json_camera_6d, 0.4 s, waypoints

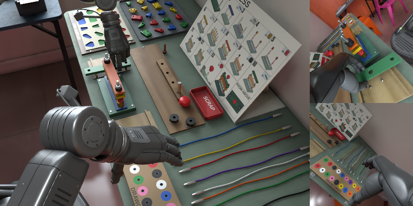R -24 120 616, 1 67 74, 86 -38 33, 96, tips 15 -12 123, 21 106 124, 4 106 125, -13 107 122, -28 104 102. L -144 -139 1146, 1 67 74, -32 -70 64, 24, tips 14 -25 125, 24 -64 126, 6 -65 125, -10 -40 63, -21 -40 57. Camera 784, -1 -67 -74
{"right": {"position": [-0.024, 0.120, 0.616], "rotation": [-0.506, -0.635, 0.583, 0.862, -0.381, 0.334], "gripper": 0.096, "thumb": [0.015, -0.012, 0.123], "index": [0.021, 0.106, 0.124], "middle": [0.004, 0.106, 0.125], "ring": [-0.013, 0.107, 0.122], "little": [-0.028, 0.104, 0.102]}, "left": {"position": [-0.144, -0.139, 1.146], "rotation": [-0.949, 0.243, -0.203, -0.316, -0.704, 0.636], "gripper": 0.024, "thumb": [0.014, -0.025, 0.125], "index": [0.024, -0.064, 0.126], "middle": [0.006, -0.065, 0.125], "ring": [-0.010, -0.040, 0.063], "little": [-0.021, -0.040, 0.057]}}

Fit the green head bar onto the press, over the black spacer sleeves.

{"right": {"position": [-0.023, 0.121, 0.616], "rotation": [-0.501, -0.642, 0.580, 0.865, -0.377, 0.330], "gripper": 0.096, "thumb": [0.015, -0.012, 0.123], "index": [0.021, 0.106, 0.124], "middle": [0.004, 0.106, 0.125], "ring": [-0.013, 0.107, 0.122], "little": [-0.028, 0.104, 0.102]}, "left": {"position": [-0.144, -0.176, 1.104], "rotation": [-0.949, 0.242, -0.203, -0.316, -0.699, 0.641], "gripper": 0.010, "thumb": [0.018, -0.056, 0.113], "index": [0.021, -0.046, 0.120], "middle": [0.005, -0.052, 0.119], "ring": [-0.010, -0.040, 0.059], "little": [-0.021, -0.040, 0.054]}}
